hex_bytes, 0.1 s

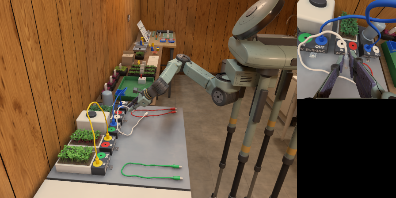R -88 641 1147, -64 71 29, 9 -30 95, 14. Base. Camera 751, 1 45 89, 100 -2 0

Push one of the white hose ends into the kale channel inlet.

8837D383376A92892EFFB800800800
